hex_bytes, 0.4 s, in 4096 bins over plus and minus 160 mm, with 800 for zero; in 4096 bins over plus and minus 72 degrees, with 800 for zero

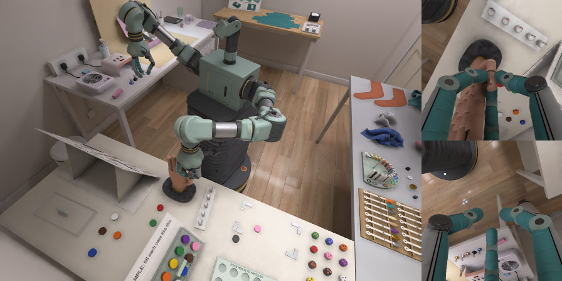R -292 522 909, 1 100 0, -99 1 -15, 28, tips 0 -22 147, 19 11 147, -19 11 146. L -40 672 446, -1 100 0, 68 1 -74, 11, tips 0 13 146, 13 -7 146, -11 -7 146. Base. Camera 844, 4 73 68, 100 -6 0

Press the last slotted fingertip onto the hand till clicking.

8047FE7FF800800800CD780080080080080080080080080081981582B81C7DC811E118007E67E67E780D7E681A80D7DA800800800
